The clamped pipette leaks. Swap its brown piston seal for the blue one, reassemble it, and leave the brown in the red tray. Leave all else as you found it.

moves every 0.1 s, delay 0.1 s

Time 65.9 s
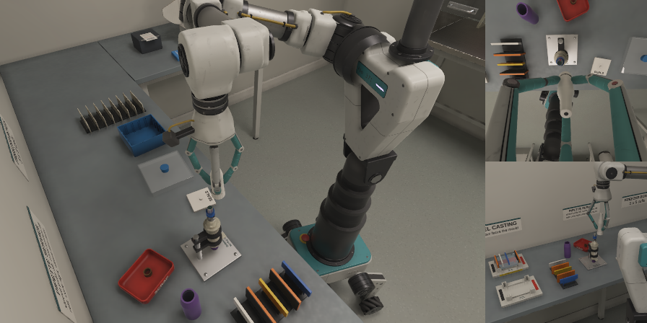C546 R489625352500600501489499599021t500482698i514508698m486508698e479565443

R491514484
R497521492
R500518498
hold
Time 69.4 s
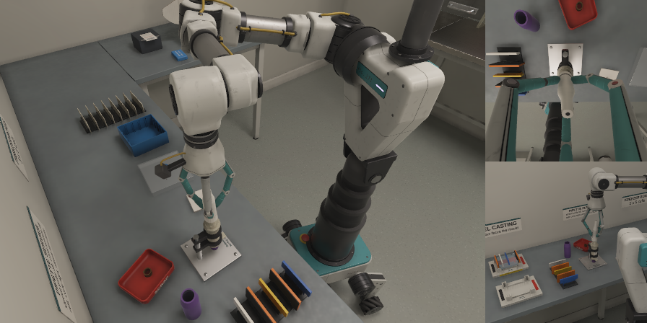C546 R486639347500600500488500599021t500482698i514508698m486508697e478573438

R501505499
R501505499
R501505499
R502504500
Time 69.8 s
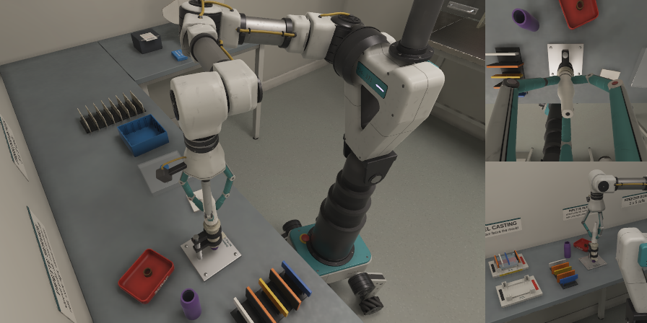C546 R486641346500600500488500599021t500482698i514508698m486508697e478574438

R502502500
hold
hold
R501500499500510500500
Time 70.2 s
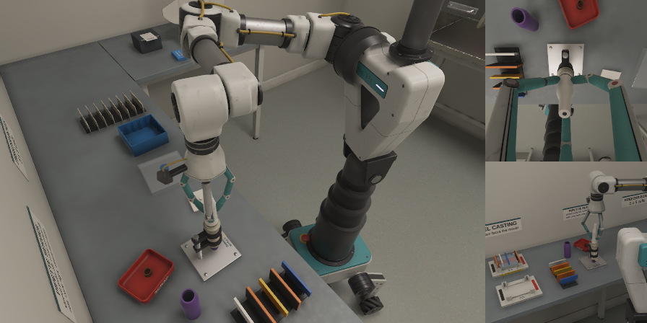C546 R486642346500600500488500599021t500481698i514508697m486508697e478575438

R501500499500521500500
R501500499500535501500i482492493m515490494e501494500
R501500499500545501500
R501500500500557500500
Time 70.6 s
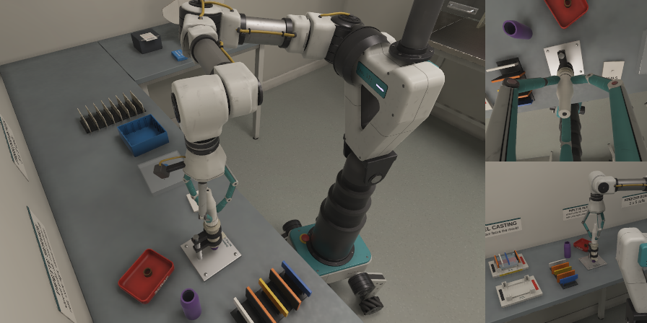C546 R486642346500600500514500599021t500481698i514508697m486508697e478575438

R500500500500566500500e501492502
R500500500500572500500
R500500499500574500500e502488501
R500500500500574500500i484491494m518490493
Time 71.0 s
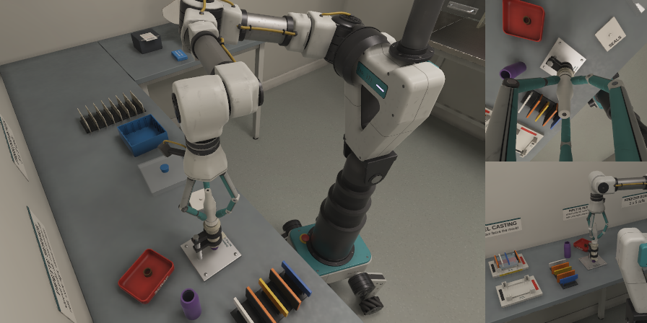C546 R486642346500600500579500561021t500481698i513508697m485508697e478571438

R500500500500574500500e503486501
R500500500500574500500
R500500500500575500500
R500500501500575500500e503488500
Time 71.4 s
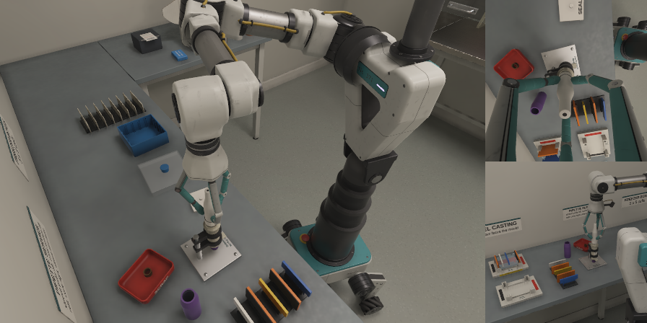C546 R486642346500600500597500478021t500482698i514508697m486508697e479567438

R500500501500575500500
R500500501501574500500e505483499
R500500502501574500500
R500500502500574500500
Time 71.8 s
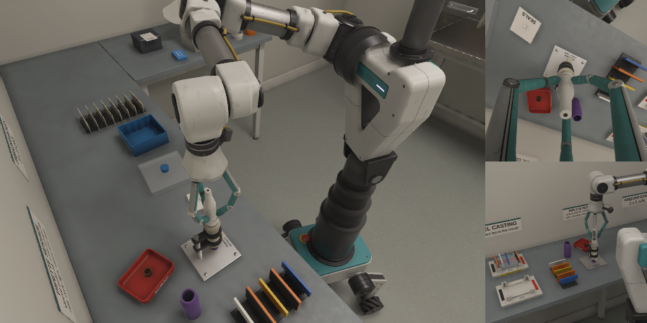C546 R486642346500600500544500410021t500482697i514509698m486509698e480562438

R501500502500574500500t500509498i482490493m517488493e506483499
R501500502500574500500
R501500501500575500500
R502500501500575500500e508481497
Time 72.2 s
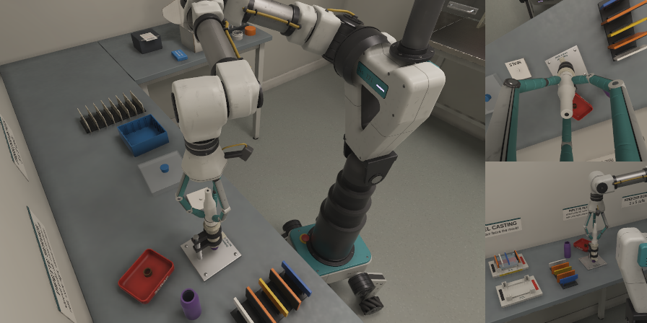C546 R486642346500600500459500409021t500483698i515509698m487509697e483556438

R502500501500574500500
R502500501500574500500e510479495
R502500501500574500500
R502500501500574500500e512479492
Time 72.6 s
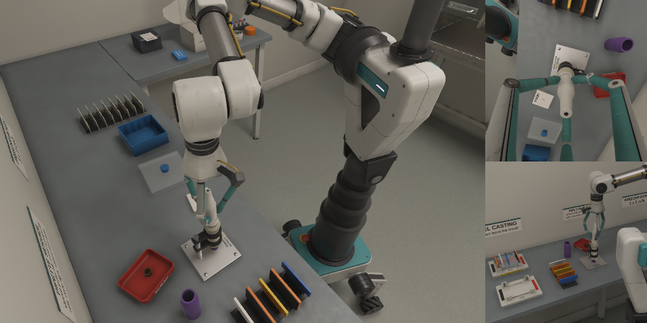C546 R486642346500600500403499474021t500482698i515508698m487509697e485549436

R502500500500574500500i480491492m514488493
R502500500500574500500e515477490
R502500500500571500500
R502500500500550500500
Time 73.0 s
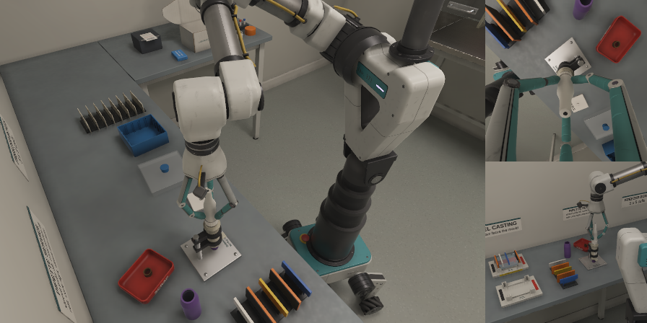C546 R486642346500600500419500558021t500481698i515508697m487508697e490542434

R502500500500526500500
Rt500511497i481492493m515490494
hold
hold
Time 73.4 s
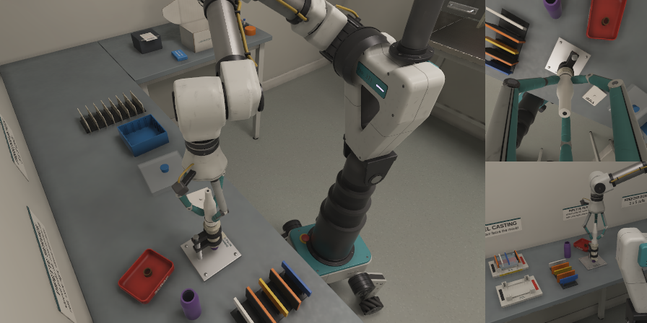C546 R486643347500600500442500582021t500481698i514508697m487508697e493538433

Rt500509498i486494495m511492496
R501500499500499500500t500503500i495498499m504497499
R501500499500498500500t500499500i501500500m499500500
R501500499500494500500t500499500i501501500m499501500
R501500499500476500500t500498500i501501500m499501500e494509501
R501500499501455500500
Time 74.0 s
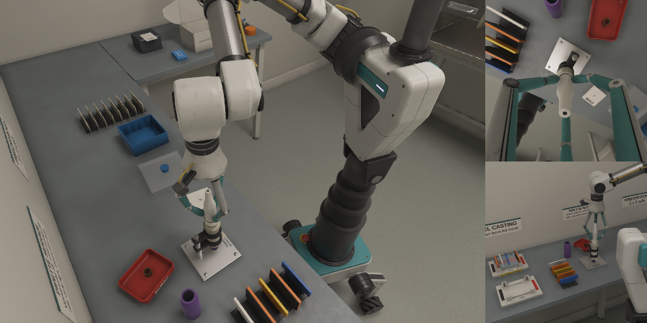C546 R486643347500600500440500580025t500479699i516508698m485509698e492538433

R502499499500437500500e487520506
R501498499500430500500t500501500
R502498499500428500500
R501499499500428500500i500498499e487524505
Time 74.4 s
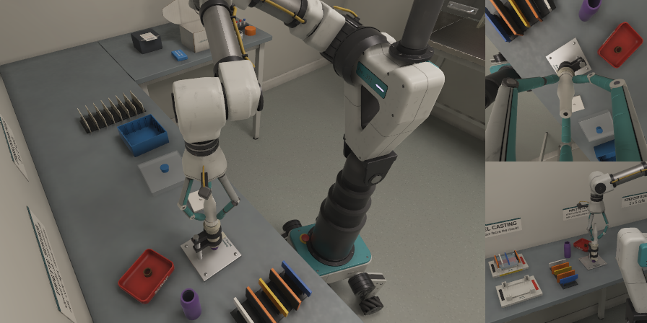C546 R486643346500600500404500530027t500478699i517510698m485509698e489544435

R502499499500427500500
R502499499500427500500i499498499e490521504
R502499500500427501500
R501499500500428501500e492519502
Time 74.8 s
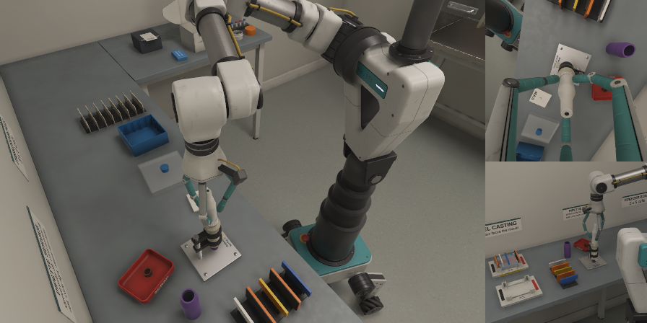C546 R486642346500600500416500446027t500479699i518509697m484509698e485552436

R501499499501428500500
R501499499501427500500i498497499m501499499e494517500
R502499499501427500500
R502499500500427500500i498497500e494517502
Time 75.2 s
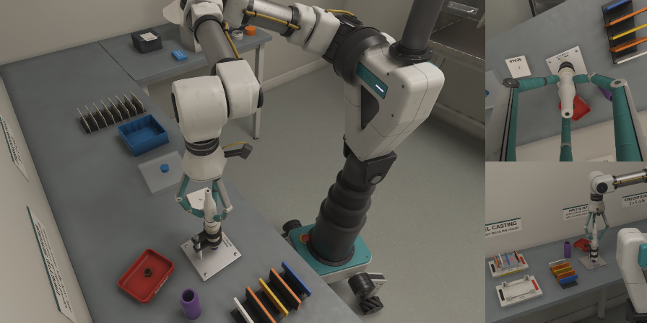C546 R486642346500600500486500401027t500479699i517510697m484509698e482558437

R502499500500427500500
R501499499500427500500m502501500e495515502
R502499499500427500500m504502500
R501499499500428500500i498498499e497512500
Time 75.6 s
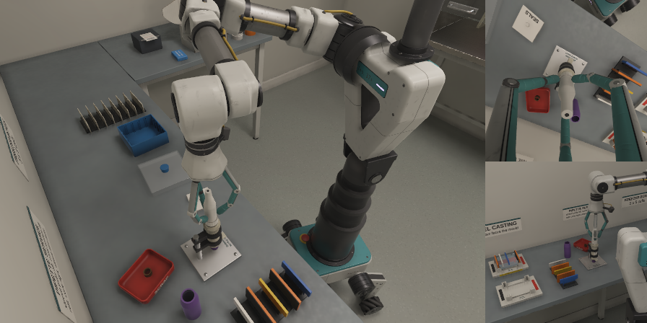C546 R486642346500600500566500425027t500479699i517509698m482508697e480564438

R501498500500428501500m504501499
R501498500500428501500
R502500500501427501500m504500499e497514499
R500500499501427500500i499499500m503499499
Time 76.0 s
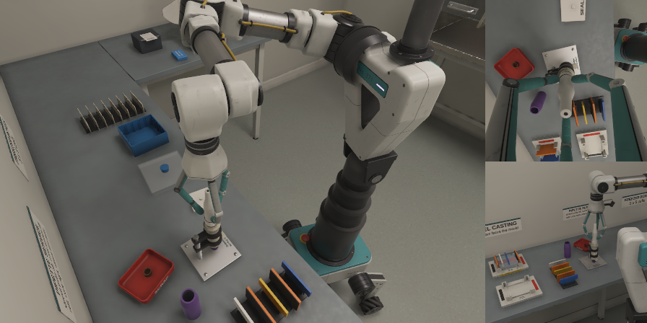C546 R486642346500600500600500502026t500479699i516508697m484510698e479568438

R501500499501427500500m504499499e498511499
R501499499500427500500t500501501i503502502m498502502
R501499499500427500500t500503501i503502502m497503502
R501499499500431500500t500504500e498511501
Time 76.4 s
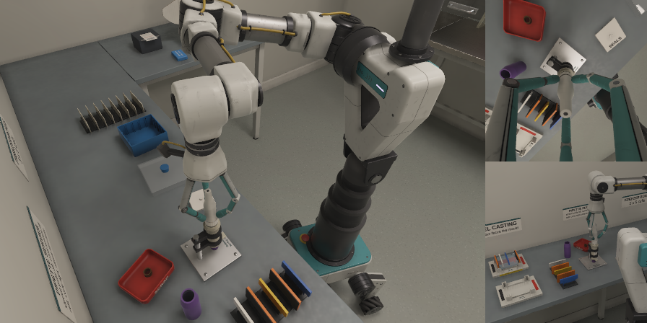C546 R486642346500600500563500577026t500479699i517509698m484510698e478572437

R501499499500451500500t500501499i500501500m499500500
R502499500500478500500t500505498i494497498m506496498
R502499500500516500500t500509497i487493496m513492496
R502499500500546500500t500515495i482490493m518489493e501493501
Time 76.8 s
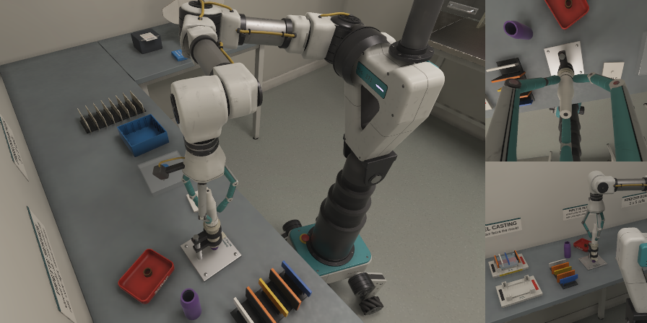C546 R486642346500600500506500600027t500482699i517510699m482511699e478575437

R502499500500566500500t500515495i484491494m516490494
R501499500500573501500i484492494m514490494
R501499500500575501500e502489500
R501499500500575500500m514489495
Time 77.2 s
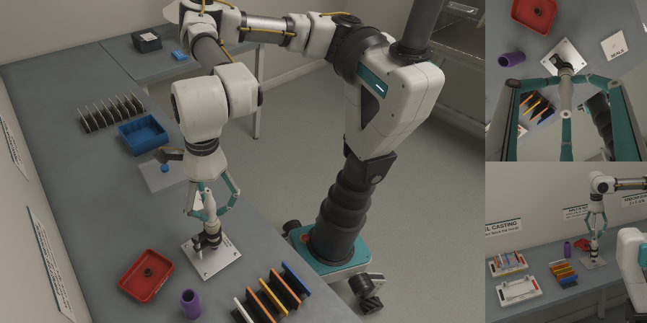C546 R486642346500600500564500577021t500483698i515507698m486510698e478572438

R501499499500575500500e503485501
R501498499500575500500
R501499499500575500500
R502499499500575500500e503487500
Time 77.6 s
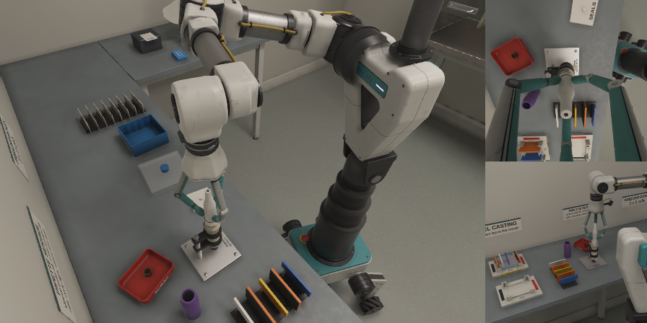C546 R486642346500600500600500498021t500484698i514508698m485510698e479567438

R501499500500575500500
R501499499500575500500t500508498i490495497m509491497
R501499499500575501500m509491496e504487499
R501499499500575500500
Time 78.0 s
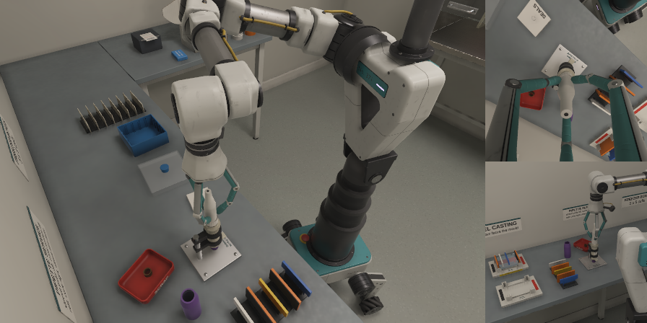C546 R486642346500600500562500421021t500483698i515508698m485510698e480563437

R501499500500575500500e506482498
R501499500500575500500t500510497i487494496m510490496
R501499500500575501500t500509497i489495496m508491496
R501499500500575501500t500510497i487494496m510490496e507482499
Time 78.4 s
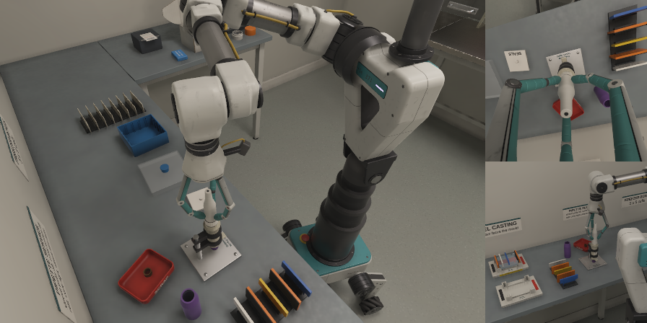C546 R486642346500600500477500403022t500483699i515508698m485510698e482557437

R501499500500575500500t500512496i485493495m512489495
R501499500499575500500t500513496i483492494m514488494e510478497
R501499500499575500500
R501499500500575500500
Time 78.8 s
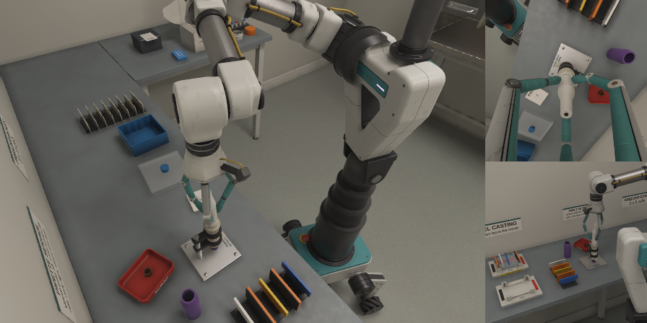C546 R486642346500600500410500457021t500483698i515508698m486509698e485551436

R501499500500575500500e512479493
R501499500500575500500
R501499500500575500500e516475491
R501499500500571500500
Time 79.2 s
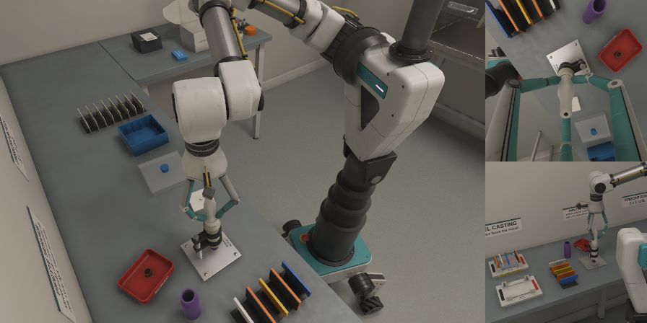C546 R486642346500600500410500543021t500483699i515508698m486509698e489543434

R501499500500550500500
R501498500500526501500
hold
hold
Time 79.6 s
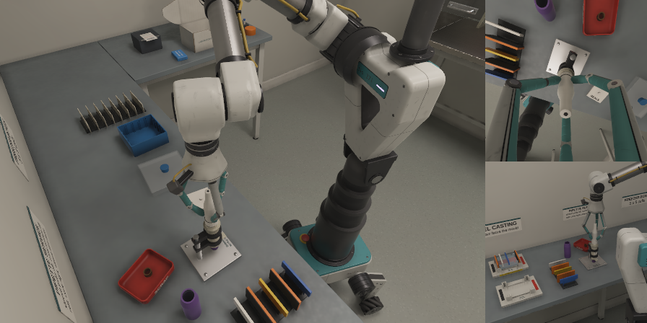C546 R486643346500600500454500589021t500483699i514508698m485509698e494537432

R502499500500500500500
Rt500510497i488494496m511491496
Rt500504499i496498499m504497499
R502499499500499500500t500499500i501500500m499500500
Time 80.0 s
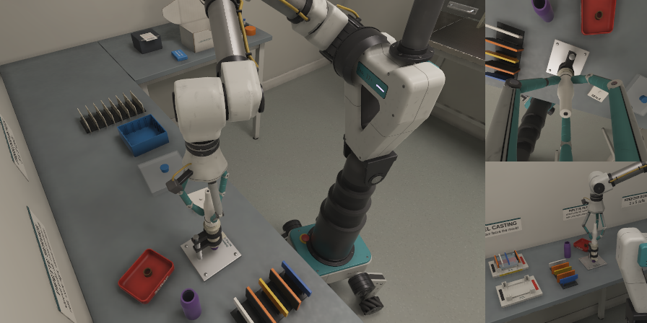C546 R486643346500600500456500590022t500482699i515508698m485508698e494536432

R502499499500498500500t500499500i501501500m499501500
R501499499500494500500t500498500i501501500m498501500
R501499499500475500500t500498500i501501500m498501500
R501499499500453500500t500498500i502501500m498501500e488517505
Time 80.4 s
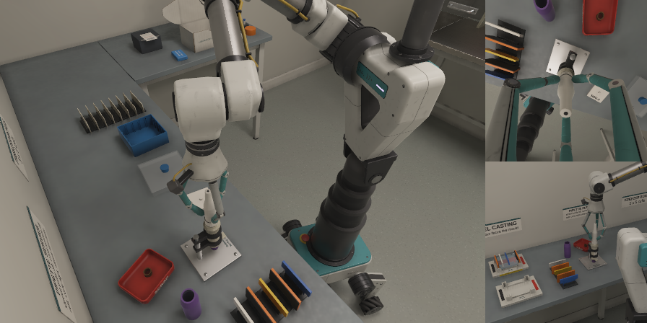C546 R486642346500600500452500587026t500480699i517509699m483510699e494537432

R501499500501436500500
R501499500501429500500t500499500i501501500e486522507
R501499499500426500500t500499500i502501500m499501500
R501499499500426500500t500498500i502501500m498501500
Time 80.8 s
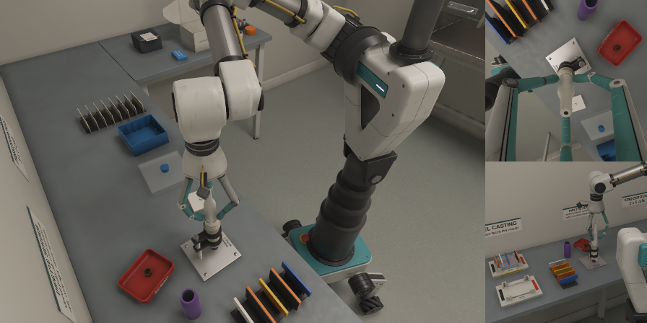C546 R486642346500600500405500533030t500478699i518510699m482511699e489543434

R501499499500426500500i502501500e487525505
R502500500500426500500m499501501
R502499499500425500500e491520503
R502500499500425500500
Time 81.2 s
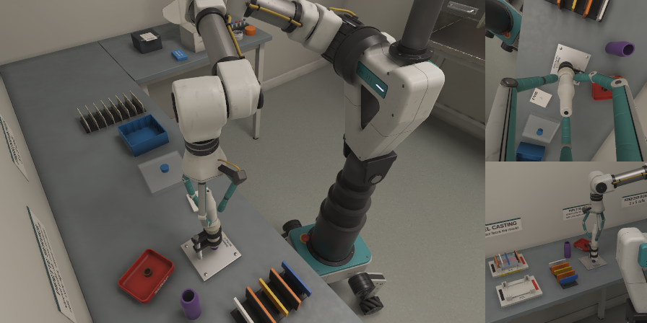C546 R486642346500600500410500457034t500476699i521511699m480512699e485551436

R501499499500425500500e493518501
R501500500501425501500
R501499500501426501500
R502499499501426500500e494519501
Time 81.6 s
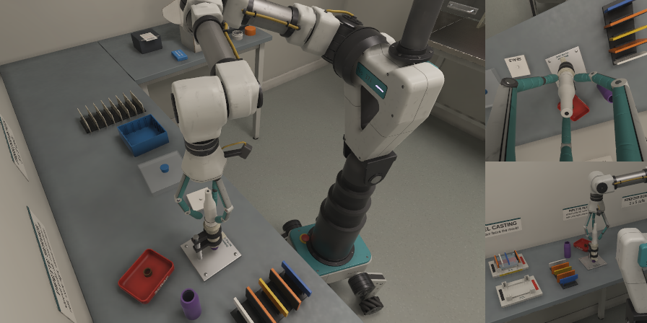C546 R486642346500600500488500401035t500476699i521511699m480512700e482557437

R502499499500426500500
R501499499500425500500e496514501
R501500500500425500500
R501499499501425500500
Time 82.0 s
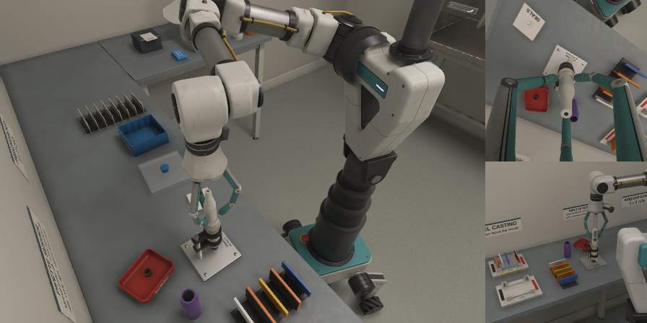C546 R486642346500600500569500428035t500476699i521511699m480512700e480564438

R501499499501426500500e497513499
R501499499500426500500
R502499500500425500500
R502499500500425500500e497514501
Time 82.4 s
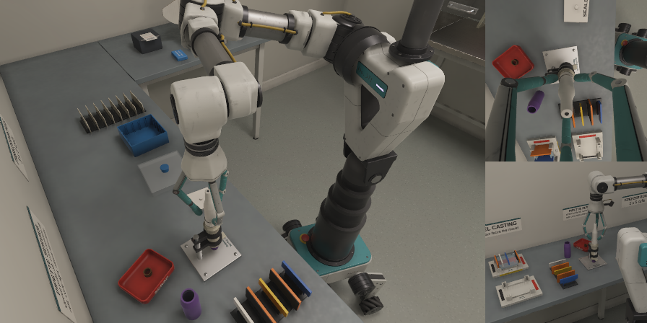C546 R486642346500600500600500508035t500476699i521511699m480512700e479568437

R501500499500425501500
R501499499500426500500t500502501i498500501m503498500e498510501
R502499499500426500500t500504501i496498501m504497500
R501499500500429500500t500505500i496498500m504497500
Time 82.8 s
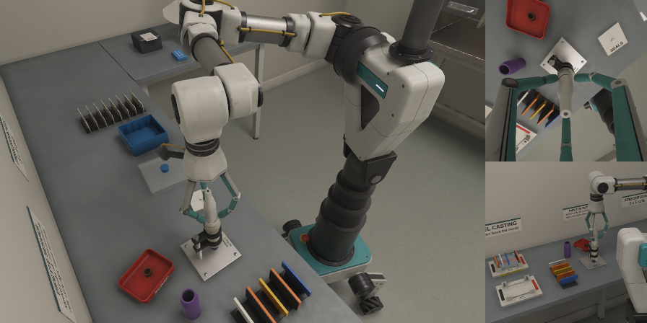C546 R486642346500600500557500582032t500477700i520512700m481511700e478573437

R501499499500449500500t500506500i495497500m504497500e499507500
R501499500500477500500t500506500i495497500m505497500
R501499499500516500500t500501500m501500500
R502500500500546500500t500504498i496497498m505498498
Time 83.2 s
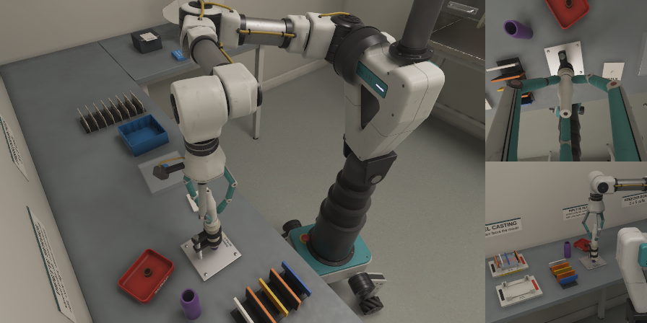C546 R486642346500600500507500600024t500482701i515509700m483509700e478575437

R502500500500566500500t500510496i489494495m512493495e501492501
R502500500500573501500t500513496i485493494m515490494
R501499499500575501500i485494495m514490495e502488500
R501499499500575500500
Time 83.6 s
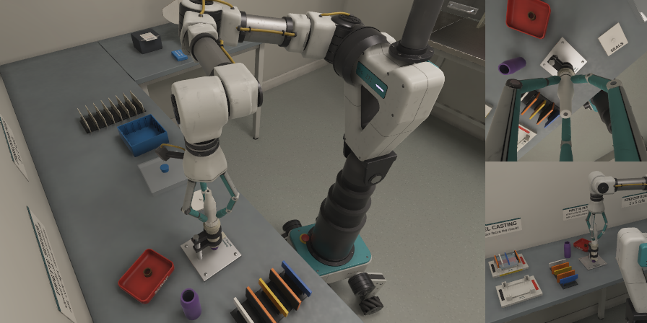C546 R486643346500600500565500576022t500482699i515508699m485509699e478573438

R501499499500575500500e503486499
R501499500500575500500
R501499500500575500500
R502499499500575500500e503487500
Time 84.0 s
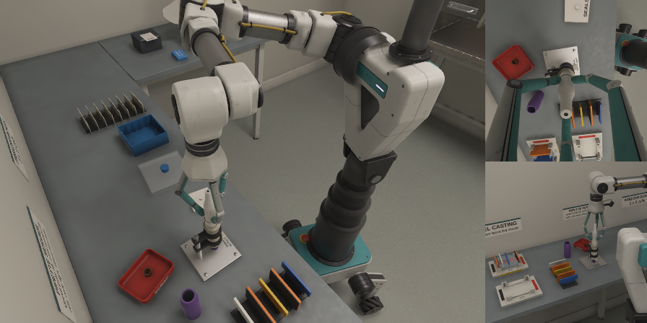C546 R486643346500600500599500486022t500483699i514509699m485509700e479568437

R501499499500575500500
R501499499500575500500
R501499499500575500500e504486499
R501499499500575500500m513489495
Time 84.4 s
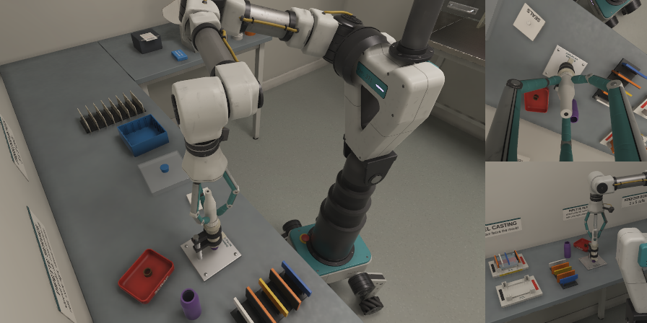C546 R486643346500600500561500421022t500483699i515509699m485509700e480564437

R501499499500575500500e506482498
R501499499500575501500t500512496i484492494m514488494
R501499500500575501500t500511497i485493495m513489495
R501499500500575501500e507482499
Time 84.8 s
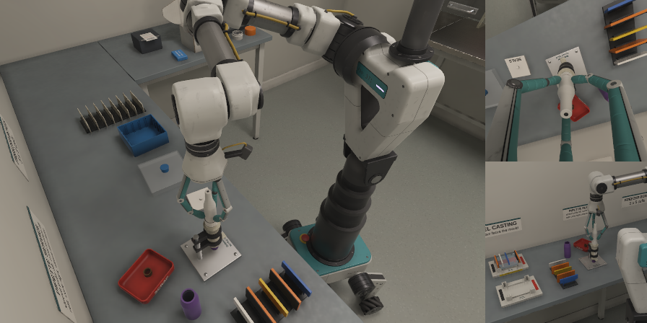C546 R486643346500600500476500403022t500483699i515509699m485509700e482558437

R501499500499575500500t500513496i483492494m515488494
R501499500499575500500t500514496i481491493m517487493e508481498
R501499500499575500500t500516495i479490492m519486492
R501499500500575500500t500513495i482492493m516488493e511478495
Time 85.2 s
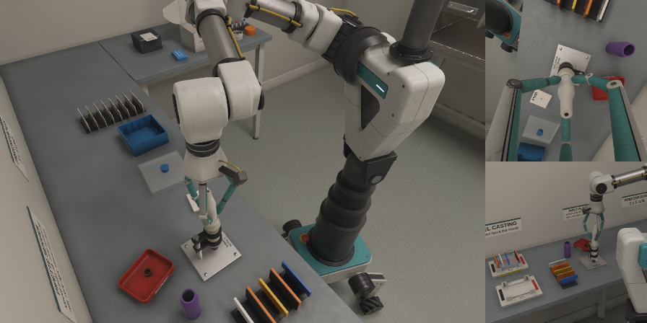C546 R486643346500600500405500468021t500483699i515509699m485508700e485552436

R501499500500575500500t500515495i480491492m518487492
R501499500500575500500i479490492m519486492e514476492
R501499500500575500500t500516495
R501498500500571500500t500513496i482492493m516488493
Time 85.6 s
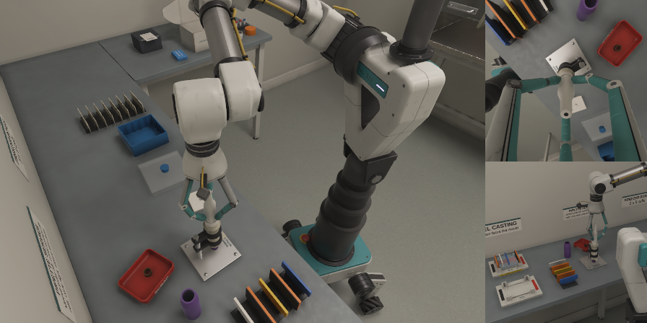C546 R486643346500600500415500553021t500483699i514509699m485508699e489544434

R501498500500550500500t500515495i481491492m518487492e511485493
R501498500500526500500t500516495i480490492m519486492
Rt500514496i482491493m517488493
Rt500513496i484492494m515489494
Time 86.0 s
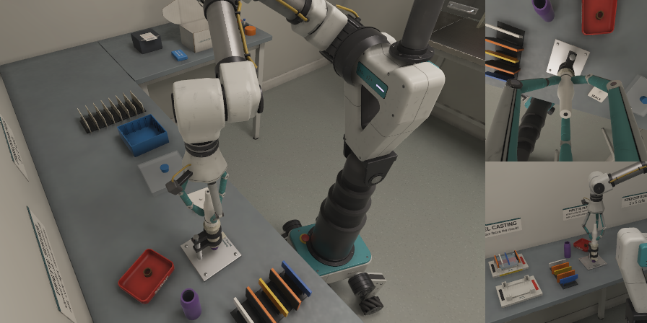C546 R486643346500600500455500589021t500483699i514509699m484508699e493538432

Rt500511497i486494495m513490495
Rt500509497i490495496m510493496
Rt500503499i496498499m504498499
R502499500500499501500t500499500i501500500m500501500
Rt500499500i501501500m499501500
R502499500500495500500t500499500i501501500m498501500
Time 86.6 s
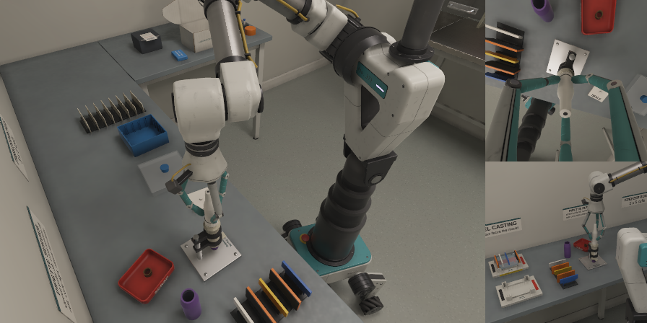C546 R486643346500600500456500590025t500481700i516509700m483509700e493537432

R501501499500476500500t500498500i501501500m498501500
R501502499501455500500t500495500i505503500m495503500
R501504499501438500500t500493500i507504500m494504500e485523507
R501504499500431500500e485525505
